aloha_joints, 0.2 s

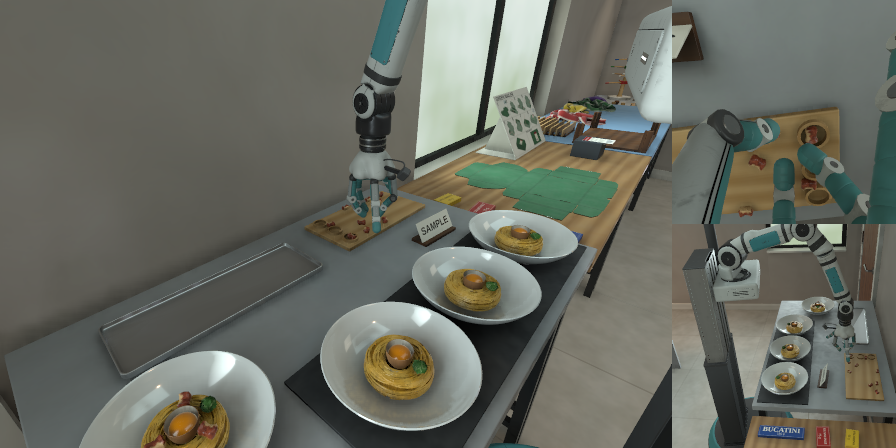R joints 14 64 94 1 22 -32, 570 -125 87, 0 1 -100, 96 29 0, 24, tips 0 -19 147, 109 -35 133, 12 16 147, -12 17 147, -110 -36 132. Torso joints 969. Base. Camera 201 557 456, 51 -73 -46, -83 -56 -3
[0.244, 1.118, 1.636, 0.018, 0.388, -0.558, 0.15, 0.000, -0.019, 0.147, 0.109, -0.035, 0.133, 0.012, 0.016, 0.147, -0.012, 0.017, 0.147, -0.110, -0.036, 0.132, 0.969, 0.000, 0.000, 0.000]

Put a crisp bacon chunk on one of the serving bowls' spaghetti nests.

[0.281, 1.181, 1.517, 0.012, 0.447, -0.537, 0.15, 0.000, -0.020, 0.147, 0.112, -0.036, 0.129, 0.012, 0.016, 0.147, -0.012, 0.016, 0.147, -0.113, -0.037, 0.129, 0.969, 0.000, 0.000, 0.000]
